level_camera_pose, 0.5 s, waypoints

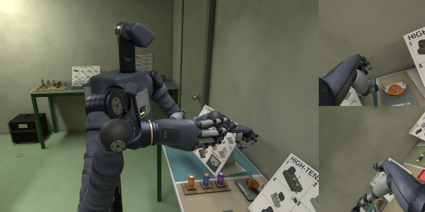R 109 201 510, 62 4 79, 79 1 -62, 96, tips 15 -12 123, 21 106 124, 4 106 125, -13 107 122, -28 104 102. L 424 503 896, 38 91 -15, -90 32 -30, 15, tips 17 -25 106, 17 -68 108, 6 -43 74, -10 -40 66, -21 -39 59. Base. Camera 711, 0 32 95, 100 0 0
R527550378562504579579501438096t500500500i500500500m500500500r500500500l500500500 L606626474538591485410532470015t500500500i500500500m500500500r500500500l500500500 B500500500

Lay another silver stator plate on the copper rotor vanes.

R527550377 L603606497550585486414547478016m500500499r500499500
